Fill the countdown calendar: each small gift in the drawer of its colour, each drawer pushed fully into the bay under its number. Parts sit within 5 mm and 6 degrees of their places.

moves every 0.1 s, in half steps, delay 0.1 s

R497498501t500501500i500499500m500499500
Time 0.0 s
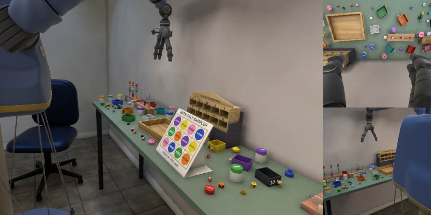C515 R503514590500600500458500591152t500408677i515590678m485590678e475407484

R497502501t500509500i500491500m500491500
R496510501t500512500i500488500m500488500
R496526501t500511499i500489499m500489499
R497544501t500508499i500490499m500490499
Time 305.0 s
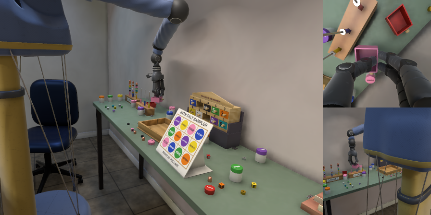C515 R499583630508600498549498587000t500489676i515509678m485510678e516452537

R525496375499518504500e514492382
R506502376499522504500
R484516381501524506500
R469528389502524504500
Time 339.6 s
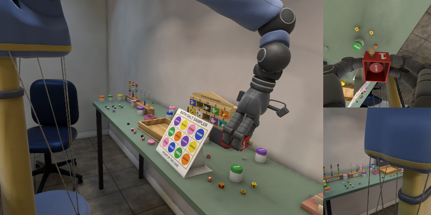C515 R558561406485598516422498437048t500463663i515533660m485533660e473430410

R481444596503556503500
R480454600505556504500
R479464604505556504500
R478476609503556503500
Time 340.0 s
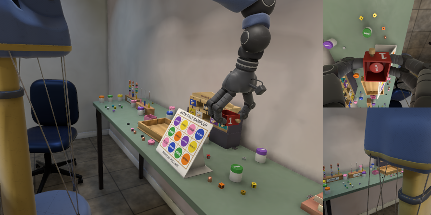C515 R555554424490597521405498468048t500463662i515534660m485534660e461425401

R480484610503556500500
R478490612503556500500
R478496612504556501500
R480502610504556501500e493520496
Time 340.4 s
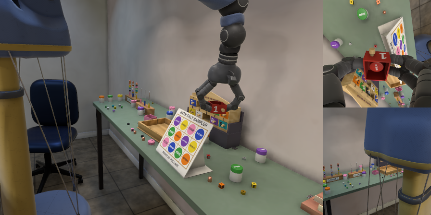C515 R551552450501597524401498514048t500463662i515534661m485534661e455425396

R480508610504556501500
R480514610503554500500
R479520607502554501500
R481528606502554501500
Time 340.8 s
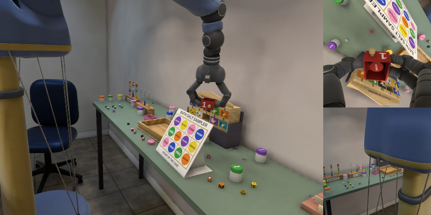C515 R548556473511597523415497552048t500463662i515534661m485534661e456428397

R482536604503554500500e541518526
R480548600503554500500e549518535
R481556593503550500500e557516544
R484566585503540500500e566516555
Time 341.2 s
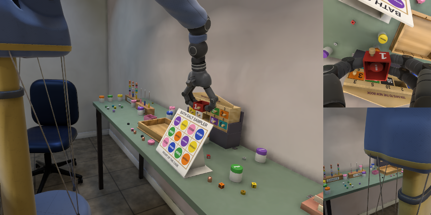C515 R545566492518597519437497578048t500463662i515534661m485534661e466431404

R491570578501530498500
R494564567500520500500
R499552558498512499500
R506536546497506500500
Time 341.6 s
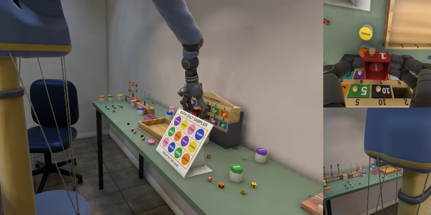C515 R545582508521597515452497587048t500463662i515534661m485534661e480435417

R512522536
R513510526
R510502513
R505496507
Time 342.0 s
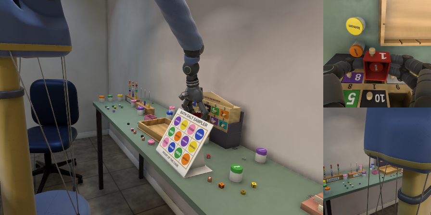C515 R547584512520597514452497588048t500463662i515534661m485534661e485437423

hold
R497496500
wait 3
R497498497
hold
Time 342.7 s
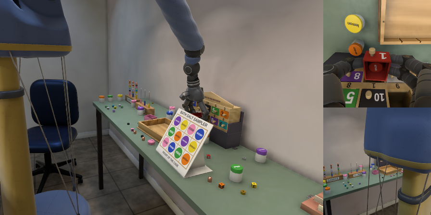C515 R548584513521597514452497588048t500463662i515534661m485534661e486437424

R498498499
hold
hold
Ri500494499
R498496499498502499500
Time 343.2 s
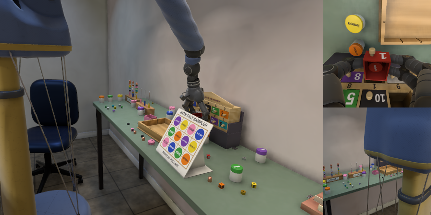C515 R548585512521597514452497588048t500463662i515534661m485534661e486437424

R500498500498502496500
R502498501497500495500
R502498501497500495500
R502496501
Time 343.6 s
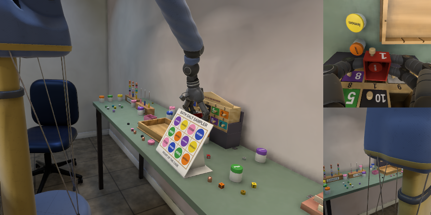C515 R549585513524596512453501588048t500464662i515534661m485534661e486437424

R500498500498500496500
R503496500
R505496504
R508496506
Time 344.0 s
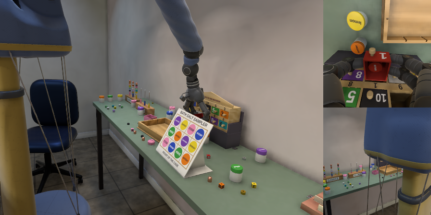C515 R550585513525596511452502588048t500464662i515534661m485534661e487437425

R506496505
R506496505
R506496505
R506496505
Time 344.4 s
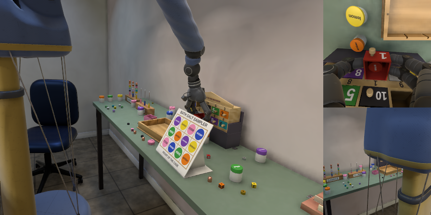C515 R552585514525596511452502588048t500464662i515534661m485534661e488438426

R506496505
R505496504
hold
R500498503498502499500
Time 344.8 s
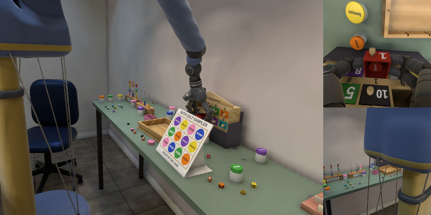C515 R553585514525596512452502588048t500464662i515534661m485534661e488438427

hold
R497496500500500500500i500494499m500494499
hold
hold
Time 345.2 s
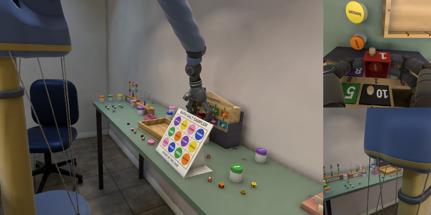C515 R553585514525596512452502588048t500464662i515534661m485534661e488438427

hold
hold
R497496500500500500500
hold
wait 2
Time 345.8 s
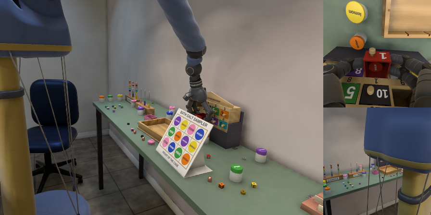C515 R553585514525596512452501588048t500464662i515534661m485534661e488438427

Rt500507497i500496499m500496499
Rt500501500i500499500m500499500
Rt500499501i500501502m500501502
Rt500498503i500502504m500502504
Rt500497506i500503506m500504506
Rt500497505m500503505
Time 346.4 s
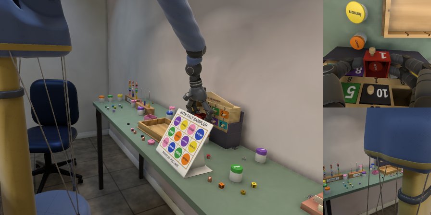C515 R553584514525596512452501588054t500460667i515538667m485535665e488437426

Rt500499503m500504505
Rm500505504
Rm500506504
Rm500507504
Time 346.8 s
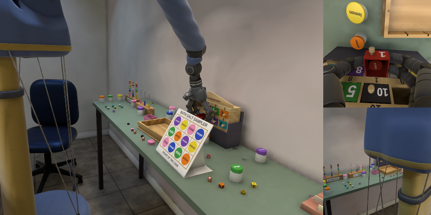C515 R553584514525596513452501588055t500460669i515538668m485535667e488437426

R496500502t500499500
R488494498496502499500m500508503
R474490491
R451488478496502502500m500507501
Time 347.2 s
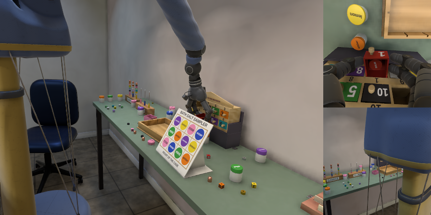C515 R551583513525596512452502588058t500459669i515538668m485540670e487437425

R437490466497500503500m500501500
R440496466499500504500m500497498
R457502464499500504500t500500499i500501500
R485506459498498506500t500500498
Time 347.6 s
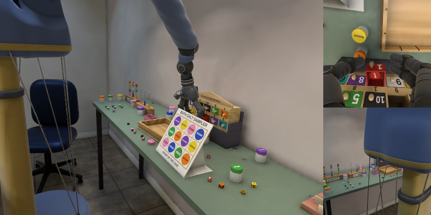C515 R540583506523597510453502588058t500459669i515538668m485540669e481435418

R509508451498498506500
R524506452501500506500
R528504463
R528500484499500502500
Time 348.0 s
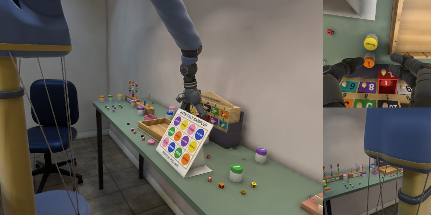C515 R545585496519598510452500588058t500459667i515539668m485540668e479434416

R527498504
R526496516
R527496517i500501500
R530496517
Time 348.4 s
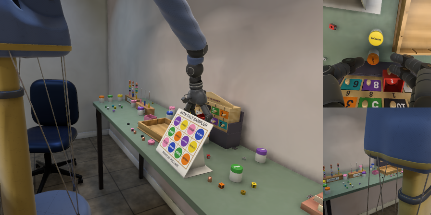C515 R550585498518598510451500587059t500459667i515539668m485540668e482435419

R532498518m500500501
R533498519
R532500518
R529500516m500498501
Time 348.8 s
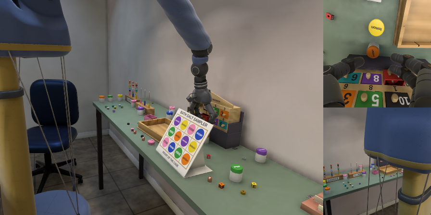C515 R555585501518598510451500587060t500458667i515540668m485542668e485437423

R523498513
hold
R503494503
Rm500497500
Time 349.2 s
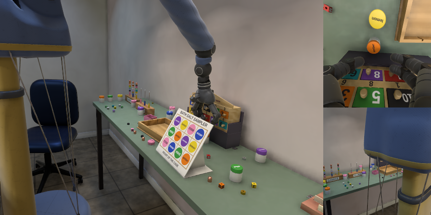C515 R558585503518598510451500587060t500458667i515540668m485542669e487437425

hold
R500496503t500503496i500494492m500492492
R491494498t500512491i500488492m500487491
R476492488500502500500m500488493
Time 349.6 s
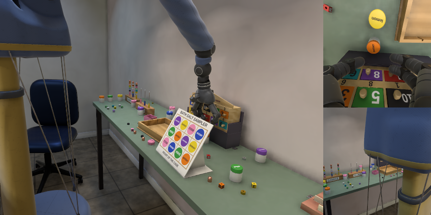C515 R558585503518598510451501587048t500463663i515533662m485534662e487437425

R450484479500496500500i500497499m500497498
R432474475500484500500i500497500m500497500
R421464477499464502500t500493505i500498499m500498499
R422458482497446503500t500490506i500499500m500499500
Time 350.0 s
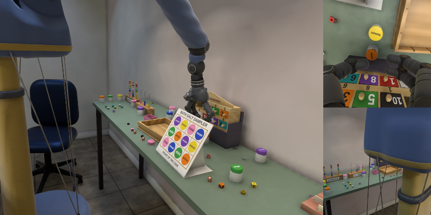C515 R545581498517598511440501580037t500469659i515528660m485528660e479434416

R429460486496434505500t500499499i500499500m500499500e461490463
R436462489496428505500
R439462489495428506500
R439462489493426505500t500502499
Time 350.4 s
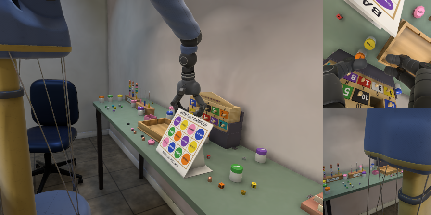C515 R531573495508599514409501541038t500467659i515527660m485527660e470431408

R437462492495426503500t500504499i500499499m500499499
R436462489494426501500t500507498i500496499m500496499
R435466488494426501500t500501500i500499500m500499500
R434476490494426501500t500500501i500501501m500501501e485506487
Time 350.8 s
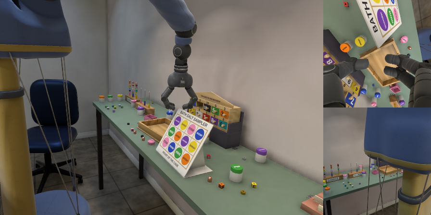C515 R518565493500599512401502487031t500472658i515525659m485525659e465427404

R432494491494428501500e489510491
R435514491493428499500e500508497
R441532490494426498500i500501500
R447544492495426496500
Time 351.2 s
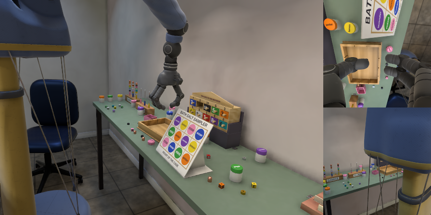C515 R505568491496600506422501438034t500471659i515527660m485527660e464429403

R454552493495428496500
R458556494495428496500
R463558495498426496500
R464562496499428494500
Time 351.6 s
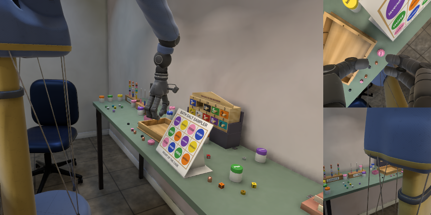C515 R496581489497600501465500406034t500471659i515527660m485527660e469430407

R464568494499432494500
R464570494499440494500
R469570493501456496500
R475564495500472497500
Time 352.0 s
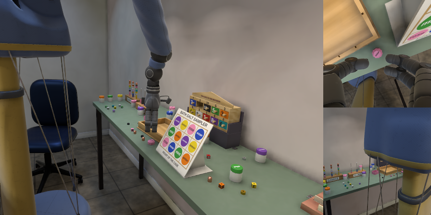C515 R489598488500600500510500401034t500471659i515527660m485527660e475433412

R484546497
R492526501501496498500
R496510499
R496500499
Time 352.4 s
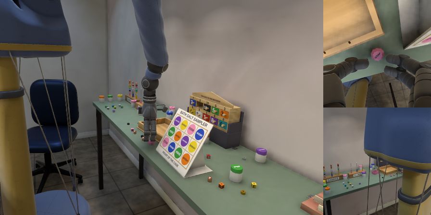C515 R488604487500600500514500401034t500471659i515527660m485527660e478436415

hold
hold
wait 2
R499498502
hold
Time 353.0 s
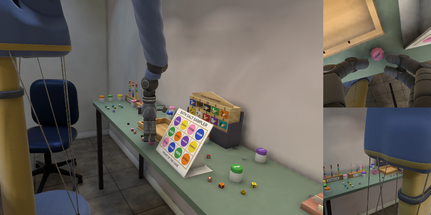C515 R488604488500600500514500401034t500471659i515527660m485527660e478436415

R499498502
hold
hold
R503498500
R507502501
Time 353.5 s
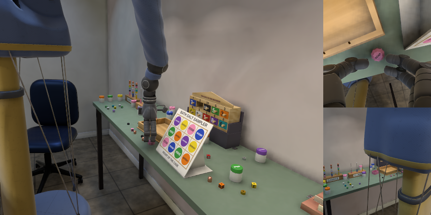C515 R488604488500600500514500401034t500471659i515527660m485527660e478436416

R507506501
R503508500
R500510500
R497510500
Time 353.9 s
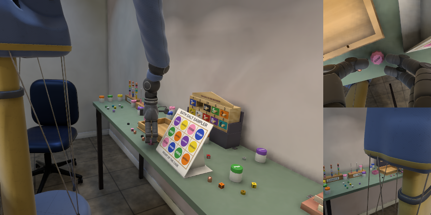C515 R490606488500600500514500401034t500471659i515527660m485527660e480437417

R497506500
hold
hold
hold
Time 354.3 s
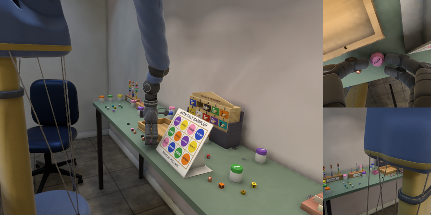C515 R490607488500600500514500401034t500471659i515527660m485527660e480437417

Rt500506500i500495500m500495500
hold
Ri500495500m500495500
Rt500503500i500495500m500495500
Rt500498499i500499499m500500499
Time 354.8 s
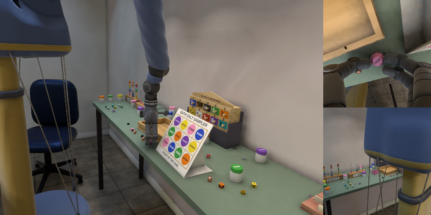C515 R490607488500600500514500401024t500476659i515523661m485521660e480437417

Rt500500498i500498498m500499499
Rt500503498i500496498m500498499
Rt500505498m500497499
hold
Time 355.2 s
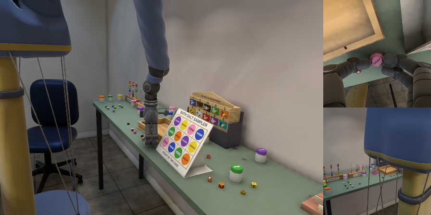C515 R490607488500600500514500401023t500475658i515523660m485519659e480437417

Rt500506498i500494498m500497499
hold
Ri500493498
Ri500492497
hold
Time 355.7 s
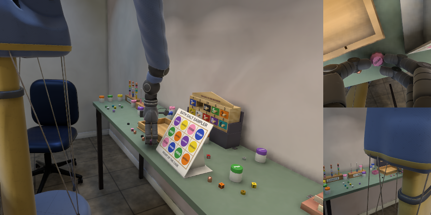C515 R490607488500600500514500401021t500476659i515523661m485517658e480437417

hold
R497490500
R499482502
R497468510500502500500m500498500
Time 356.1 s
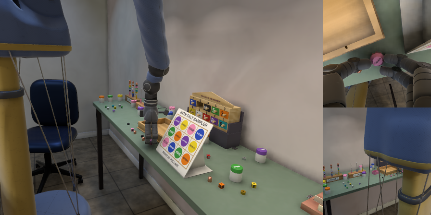C515 R490606488500600500514500401021t500476659i515523661m485517658e480437417

R495456522500506500500
R495450540500516500500
R496450559500528500500
R496458571499544502500
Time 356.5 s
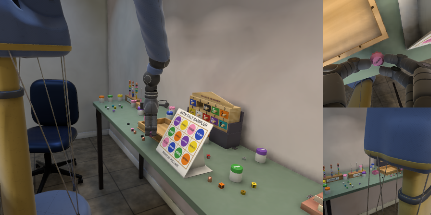C515 R489596496501600500502500400020t500476659i515523661m485515658e479436416

R498466578499558502500
R496474580500566500500
R494478580500572500500e540520549
R495480581500574500500e544518557
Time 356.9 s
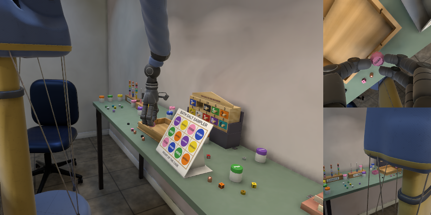C515 R489590515500600500451500413020t500476659i515523661m485515658e487440425

R497482583500574500500e544518560
R494486583500572500500t500506498i500491497e543520561
R494490583500572500500e542522565
R494492583499574502500e542522568
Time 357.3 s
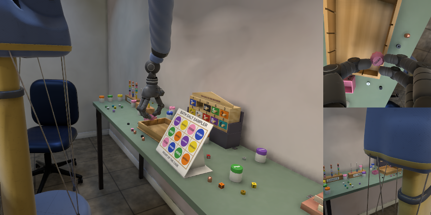C515 R489588533500600500413500451020t500477659i515523662m485515658e497444439

R495494581499574502500e540522571
R495496581500574500500e536522573
R494498583500572500500
R494502583500572500500
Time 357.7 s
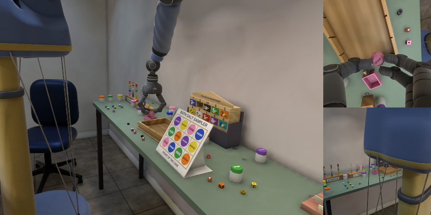C515 R488588548500600500400500496020t500477659i515524662m485515658e505449455

R495506581498572499500
R494512583498566499500
R494516583501556498500e522528577
R494520573501538498500i500490495e517524571
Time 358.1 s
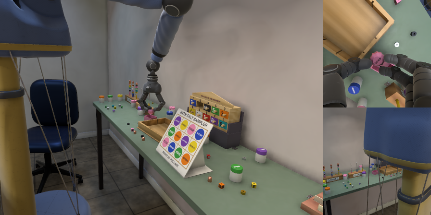C515 R487592568500600500411500546020t500477659i515524662m485515658e511456473

R496520559501522498500e511522559
R497520539
R498516519
R498508506500500500500
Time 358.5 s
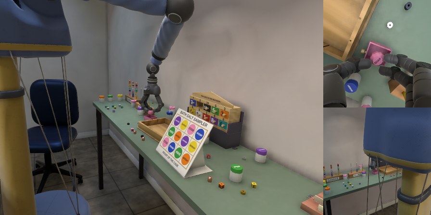C515 R487596575500600500414500551020t500476659i515523661m485515658e513459483

hold
hold
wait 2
R497504495500506500500
R495512491500512500500
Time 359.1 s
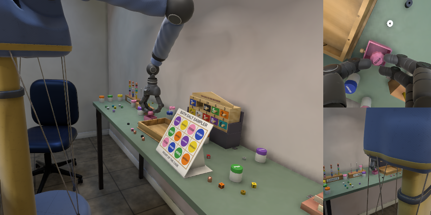C515 R487597575500600500415500553020t500476659i515523661m485515658e513460483

R495516493
R497518500
R497516500
R497510500
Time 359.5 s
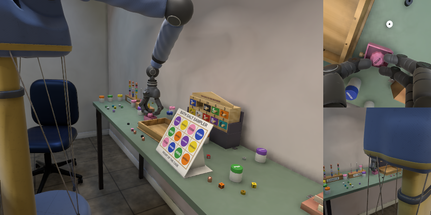C515 R487601574500600500417500556020t500476659i515523661m485515658e512462483

R497504500
hold
hold
R498496499
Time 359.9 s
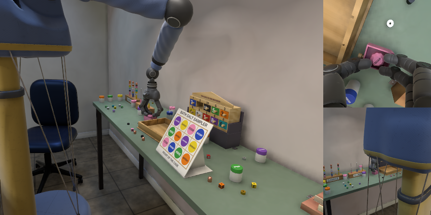C515 R487602574500600500417500556020t500476659i515523661m485515658e512463483

hold
hold
R497496500t500503499i500495498
R497494500t500501500i500499500
Rt500498500i500502500m500502500
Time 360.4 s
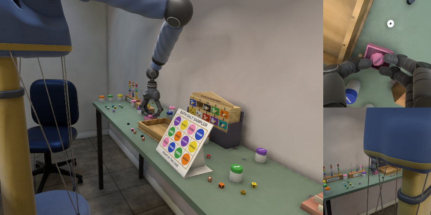C515 R487602574500600500417500556020t500476660i515523662m485515658e512463483

R497494500t500497500i500503500m500503500
R497486500t500495500i500505500m500507501
R497476500t500496499i500503499m500510501
R497476500501496498500
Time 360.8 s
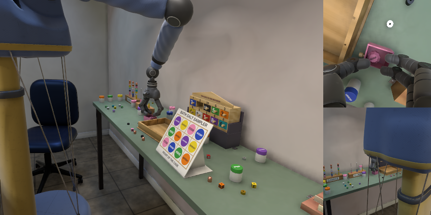C515 R487599574500600500417500556031t500471659i515527661m485523659e512461483

R496484499501490498500i500500499m500505501
R496490499504476498500
R498492499507460498500e497488479
R498492496508444496500t500501500m500501500e495484468
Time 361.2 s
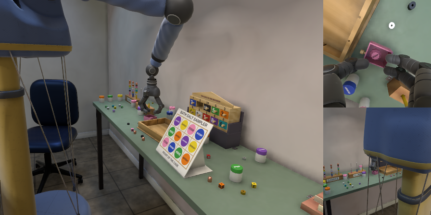C515 R487597574501600503409500541033t500471659i515527660m485526660e512460480

R498492496511432496500e491486457
R498496493514426499500e488486451
R499498492516426500500
R501496493514426501500
